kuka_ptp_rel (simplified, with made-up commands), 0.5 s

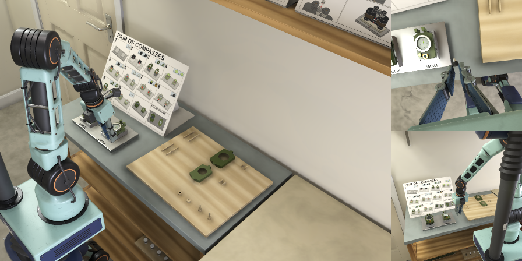R joints -5 3 33 139 -20 29 46, 329 186 110, 23 2 -97, 14 -99 2, 13. Torso joints 352. Base. Camera -271 -859 1147, 53 54 -65, 72 -69 2

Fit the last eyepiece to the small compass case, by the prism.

PTP_REL {A1 -27.39, A2 6.49, A3 -6.23, A4 1.11, A5 -46.00, A6 4.09, A7 66.69}
GRIP(6.7)
